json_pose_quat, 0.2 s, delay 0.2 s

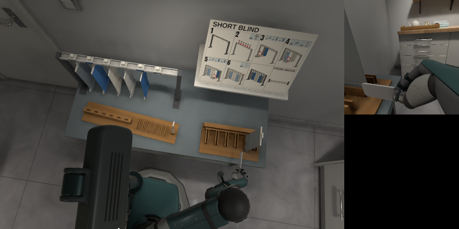R 431 343 77, 10 72 -68, 99 -6 8, 0, tips 15 41 124, 21 52 125, 4 53 125. Base. Camera 89 212 1316, -5 27 -96, 98 22 1
{"arm": {"position": [0.431, 0.343, 0.077], "rotation": [0.243, -0.656, -0.642, -0.314], "gripper": 0.000, "thumb": [0.015, 0.041, 0.124], "index": [0.021, 0.052, 0.125], "middle": [0.004, 0.053, 0.125]}, "base": [0.000, 0.000, 0.000]}

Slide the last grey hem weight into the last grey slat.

{"arm": {"position": [0.458, 0.340, 0.053], "rotation": [0.236, -0.667, -0.632, -0.317], "thumb": [0.021, 0.082, 0.098], "index": [0.018, 0.023, 0.107], "middle": [0.005, 0.039, 0.117]}}
